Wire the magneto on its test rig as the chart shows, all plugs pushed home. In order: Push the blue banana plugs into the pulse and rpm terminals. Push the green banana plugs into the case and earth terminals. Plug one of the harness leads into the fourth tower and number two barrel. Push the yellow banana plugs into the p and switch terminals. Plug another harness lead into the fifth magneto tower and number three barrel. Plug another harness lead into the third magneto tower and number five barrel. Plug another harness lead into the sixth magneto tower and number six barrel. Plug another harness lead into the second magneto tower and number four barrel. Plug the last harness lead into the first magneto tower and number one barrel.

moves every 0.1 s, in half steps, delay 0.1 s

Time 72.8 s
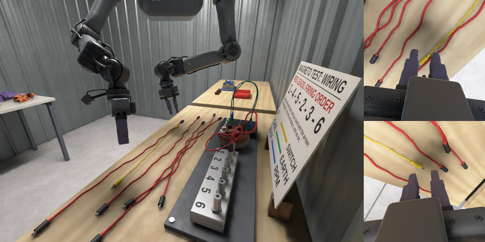C522 R454564365508593465540465415022e400485449 L491572452523595481403523496022e563501487

R500534500e498540501 L500536500e502540499
R500520500e498526501 L500520500e502526499
hold
hold
hold
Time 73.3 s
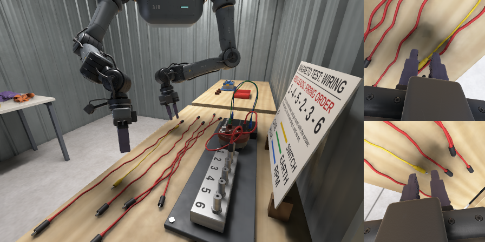C522 R454570365508593465540465415022e400493449 L491578452523595481403522496022e563509487

hold
R500500500498498501500 L498500501500502500500
R497502497498490510500 L496498501503510503500
R495502497497482518500 L494496502506520508500
R495506497494478521500 L495498504512522508500
R493512501493478524500 L497502505516522507500
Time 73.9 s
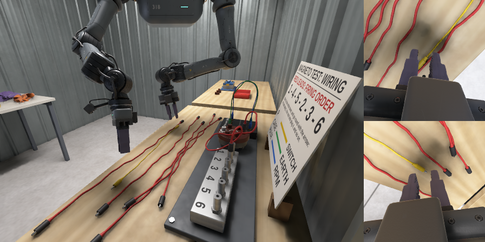C522 R454570364505593465546466418022e400492448 L490578452520596481402521502022e564509489

R493514504493478524500 L495504507519520505500
R496512501495478522500 L497506505521518503500
R496512501496478524500 L497506505521516503500
R497514503495478522500 L499506506523516502500
R498516504493478524500 L502506506523516502500
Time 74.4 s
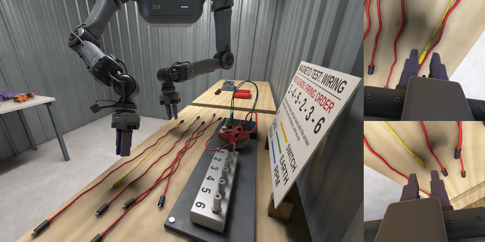C522 R452574364492591459571477434022e400489444 L489578453512599497404512525022e558511502

R497516503493478524500 L501508507524516501500
R500518503495478522500 L501510507523516499500
R498520501496480524500 L501512507523516499500
R499526498496480524500 L505514509523514499500
R499526496494480521500 L505514509522512498500
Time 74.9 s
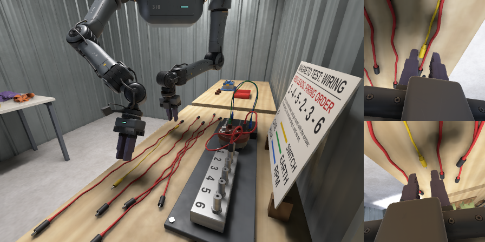C522 R451579365481585452587492451022e402486440 L489581455512598518409504542022e546512508

R499516498495488512500 L502510506513508497500
hold
hold
L500500500500500500500
R499502498 L503500503500500500490
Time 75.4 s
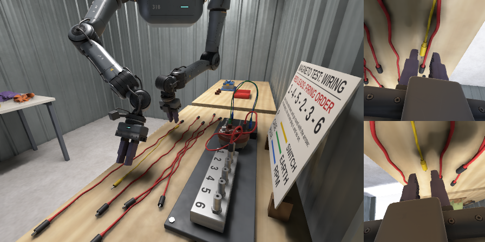C522 R451582365477582447592499460022e405486438 L490583457515595527412500548022e542511507

R493506485495500504500 L518504522506500498500
R487510472489500506500 L534510542512500495500
R489516468487500506500 L537516548513500494500
R487522472488500505500 L533520543512498493500
R488524476491500505500 L529524536511498494500
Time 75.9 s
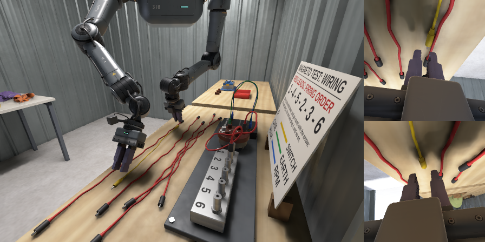C522 R449585359474577441592500460022e409485437 L496586465518592535412499547012e544511511

R489524478491500505500 L524524529509500495500
R494524484 L517524520
R496522493496500501500 L509522511503500497500
R499518498 L504518505
R500514500 L498514501
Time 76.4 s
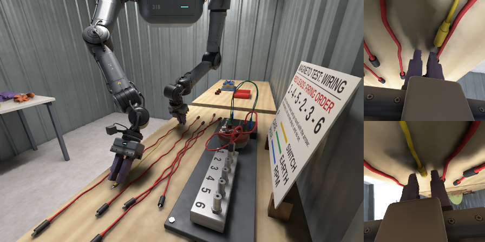C522 R447592355472572437592500460022e419488437 L501592471521589540412500547012e545511513

R500508500 L488508505
L479502509500500500506
L484500508
hold
hold
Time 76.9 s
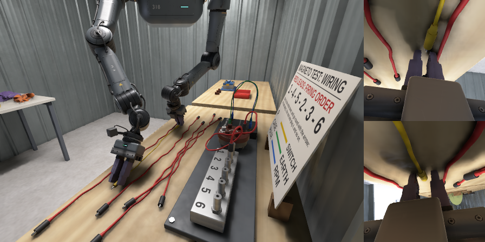C522 R447593355472572436592500460022e421488437 L498594472521589540412500547012e543511512

hold
hold
L499500498
L494500489
L488500479
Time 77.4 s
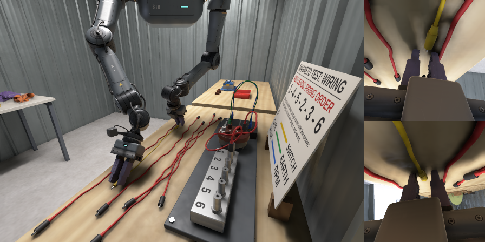C522 R447593355472572436592500460022e421488437 L498594472521589540412500547018e543511512

L483500470
L481500464
L482500468
L487502475
L493502488
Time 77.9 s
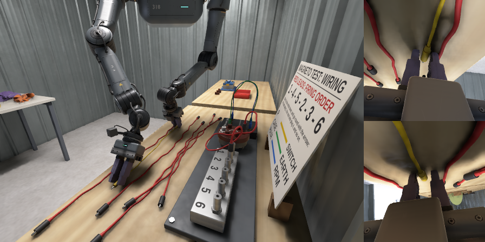C522 R447593355472572436592500460022e421488437 L494594465521589541412500547018e538511505

R498502501500500500478 L496502493498500501482
hold
hold
hold
hold
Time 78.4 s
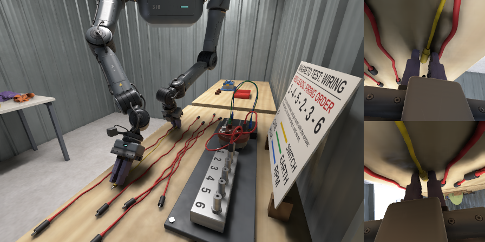C522 R447593355472572436591500460011e421488437 L494594463522589541412500547017e537511504

hold
hold
hold
R500494497 L498494501
R500484497 L498484501
R502474499 L501476502
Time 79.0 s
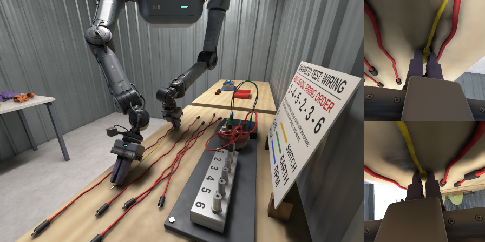C522 R446593355472572436592500460010e420488437 L494593463521589540412500547010e537511504

R501470504502500499500 L501470504498500501500
R503470529502504493500 L505470519493498504500
R504470556503508485500 L513472538484498506500
R509468583503512479500 L527472555478496508500
R514462592504514476500 L541470559475496510500
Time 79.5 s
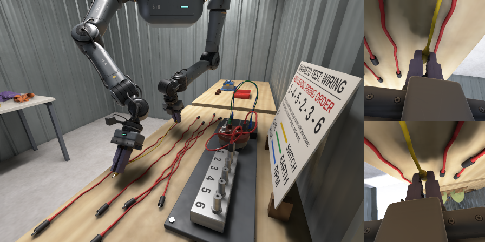C522 R447585361475575438590495457010e407486438 L495586467518592534411500546010e544511513

R518458594505516475500 L553472558475496510500
R521460594505518475500 L560476554478496511500
R523462595505518475500 L565478550479496512500
R528462594505518475500 L568480548479498512500
R531462594507520474500 L571484542479498512500
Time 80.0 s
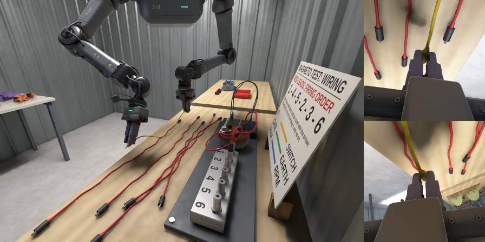C522 R452573387484582445579477443010e388486450 L509578482507599513409501542010e574504532

R534464591507522474500 L574486540479498512500
R536466592508522472500 L576486536479498512500
R541466591507522471500 L578488532479500512500e621412465
R540466586507522471500 L579490531480500514500e599408476
R542468582508522472500 L583490528480500514500e581404488
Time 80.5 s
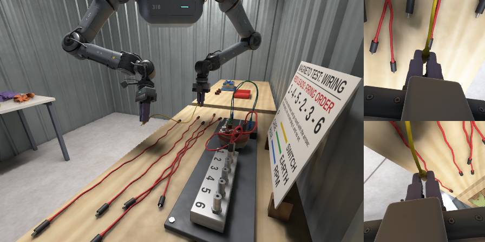C522 R462563413497588452558463427010e381491465 L530574493495600492409498541010e609483531

R548472580511520473500 L583490522480500514500
R549474576511520473500 L584492517479502515500
R550476570510522471500 L584492514479502515500
R555478566510522471500 L583492510479502515500
R558480564511520473500 L583494504478504518500
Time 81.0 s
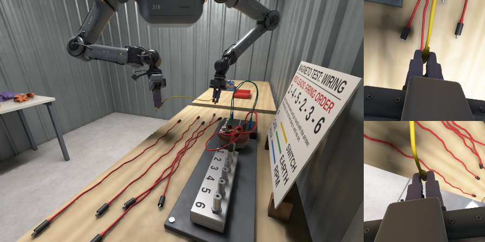C522 R475554435512591460530458414010e380494473 L553571499481595474410494542010e627457526

R562482563511520473500 L585496500478506518500
R568486558511520473500 L586496491478506518500
R572488550511520473500 L583496484478506518500
R578494547513520471500 L581498475476508518500
R584500542513518471500 L579498466476508518500
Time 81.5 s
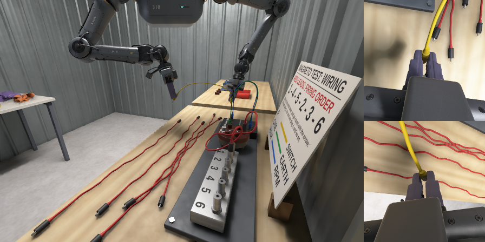C522 R493550451529589465501464407010e387495466 L577570498464583457413488549010e633443521

R592506533513518471500 L573500453477510516500
R600512524513518471500 L567502443476512515500
R603518511513516471500 L553504433476512515500
R602526504512512474500 L539506424478512511500
R599534491509510477500 L521506415479512509500
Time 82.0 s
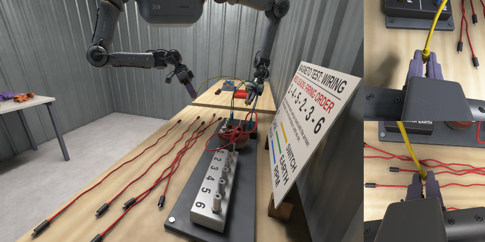C522 R516552459545584469478477405010e404505471 L595570486449566445420488559010e632447521

R597538482508510478500 L506506412481514508500
R592544476509510480500 L487508412483512504500
R588546472508508481500 L473508414486510501500
R581548467506506482500 L462506422488510502500
R576548463506504485500 L458504433488508502500
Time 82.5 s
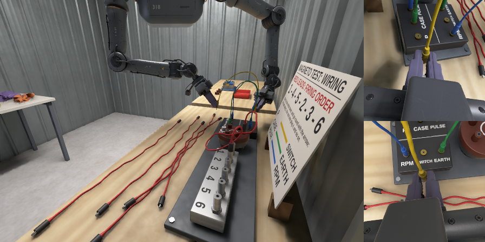C522 R546563454560575471464493407010e424510479 L596572460437551441429495571010e628459518

R560540469505504488500 L461504449490506500500
R542530476504502492500 L468504464494504499500
R520518486 L483500480
R505506493
R499502498500500500500
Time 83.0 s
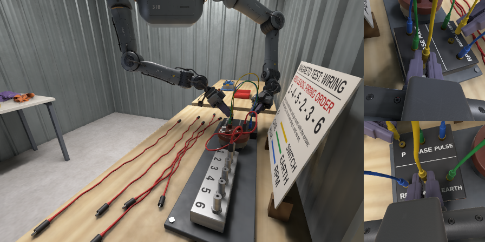C522 R561573447566570472461500408010e439510479 L587573447434546441433500574010e626464515

hold
hold
L500500500500502500500
hold
L500500500
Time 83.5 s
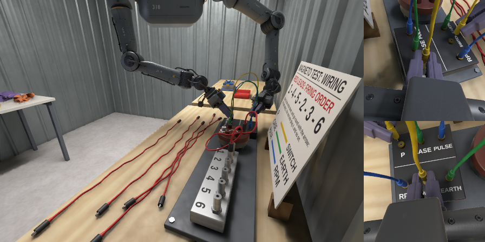C522 R561573447566570472461500408010e439510479 L587573447434546441433500574010e626464515

hold
R500504500 L498504501
R500512500500502500500 L498510501498500501500
R500516500 L498512501
R500514500 L501512502
R500512500 L500512500
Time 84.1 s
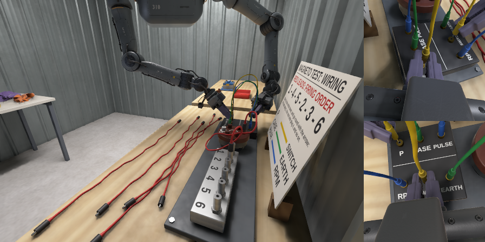C522 R561575447566570471460500408010e440509480 L587574448433545441434500575010e625466515

R498512501 L500514500500500497500
R496516501500500503500 L501514502
R494518499 L502514506503500497500
R493520501501500504500 L501518507
R490522500 L501518507
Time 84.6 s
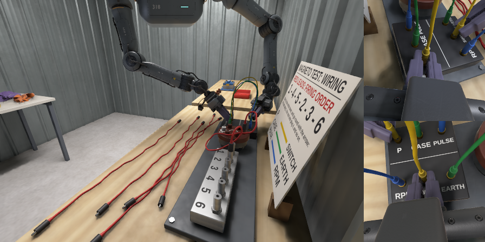C522 R561578447566569471460500408010e441509480 L587577448433546441434501575010e624469514

R488526502 L502522509505500496500
R487530503502502506500 L502524512
R486526501 L502522512506498495500
hold
R486528501502500509500
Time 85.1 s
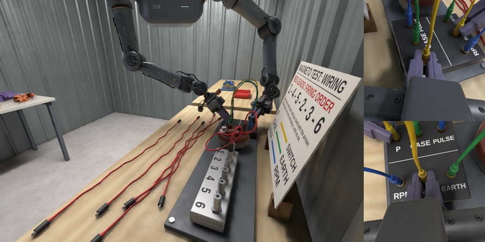C522 R561579447567569471460501408010e441509480 L587579448433545441434501575010e623471514

hold
hold
R493514501501502504500 L501512507503500497500
R497504500500502500510 L500504503500500500510
R499502498500502500509 L500502503500500500509
hold
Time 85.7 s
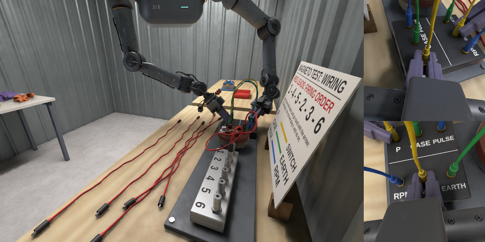C522 R561579447567568471459501409010e441510481 L587579448432543440434501575010e622472514

hold
hold
hold
R498498501 L502500499
R494492505 L507494505
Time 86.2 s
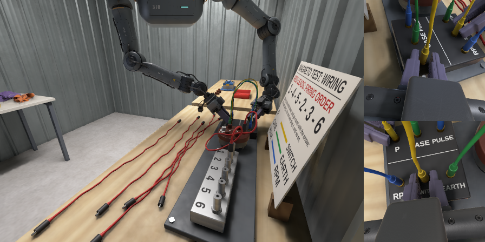C522 R561580446567569471459501409019e441509481 L587579448433544441434501575019e622471514

R487482506e478502495 L513486513
R479472509 L522478521
R472462513500498500506 L530472524499500498506
R462460520496494501500 L534476532502498496500
R451458525490490500500 L535482536502494493500
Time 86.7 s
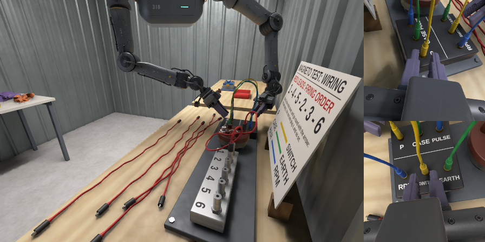C522 R555572449567569471460500408019e434510480 L593574453433545441434501575019e625466516

R436454529487486500500 L538482546504490489500
R423448529486482501500 L538480559507488486500
R417450525484478503500 L530480568506486485500
R412454513483476504500e400472473 L518482573504486483500
R407460504484476506500e401462468 L501486577507488484500
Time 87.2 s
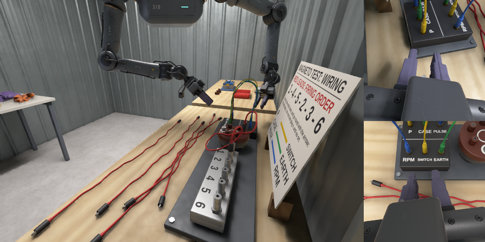C522 R535558457570566474476487404025e410508479 L602568469446556437427506568025e630453521

R405466495485474507500 L490488576507488484500
R403474486488472510500 L477492573506490482500
R403480476489472515500 L465496570509492482500
R404486468490472516500 L454498564509492482500
R404492462491472518500 L446500557507492484500
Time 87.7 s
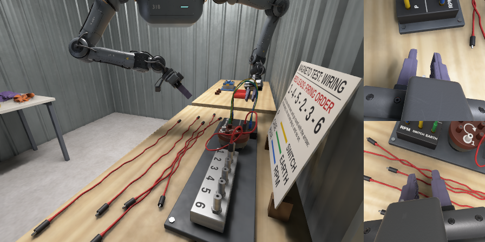C522 R508550454569571483503474404025e384495470 L597566489463568437422514561025e632444522

R404498455492474522500 L437502549509494485500
R407502450492476525500e460438455 L432504540511496485500e493516511
R409506446493476526500 L429506530511498485500
R409510443494476528500 L426508520510498487500
R409512440493478529500 L422510512511498488500
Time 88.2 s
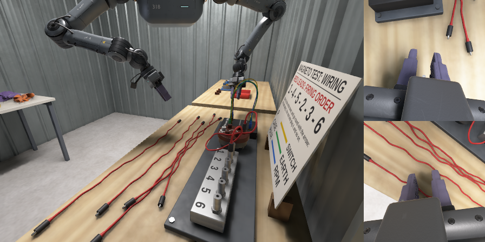C522 R482550441555583492532470410025e370478460 L579566500477579443422520559025e631447526

R410514437491482530500 L421510505511500488500
R413516435491482530500 L421510495511502491500
R414518433493484532500 L421512489511502491500
R416518429491486533500 L425512481512500493500
R418518428490486532500 L426514476512502495500
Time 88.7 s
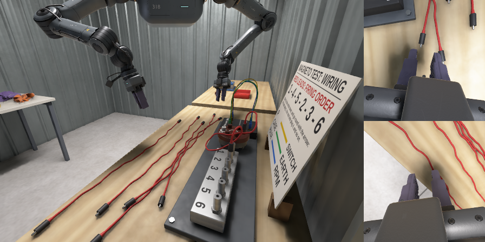C522 R457554423530595493555477420025e368468452 L557570500485586451424522562025e624459534

R422518427490486532500 L428514469511504494500
R422520424488488533500 L430514465512502495500
R425520422485490533500e516490472 L434514458513502497500
R430522421484492531500 L441514450512504498500
R431522417483492530500 L447514445513504500500
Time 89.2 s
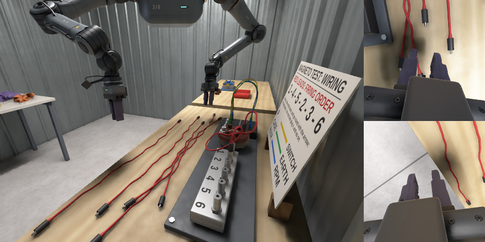C522 R435560402501599483570487429025e371465445 L537573490488592462427518566025e614475537

R435522414483492530500 L453516440515506503500
R439522410482494528500 L470516432517506504500
R446524409479494528500 L487514428517506504500
R450524411479494528500 L511510434514506504500
R459524415479494525500 L527506444514504504500
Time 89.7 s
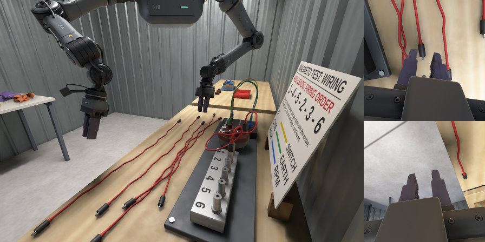C522 R418566378476591466577496436025e377466439 L528577472484596475430507571025e608486528

R470522429481496521500 L532504461512502505500
R480516447486496514500 L528502474508502504500
R490508472494498508500 L518502490504502502500
R498502491497500503500
L500502503
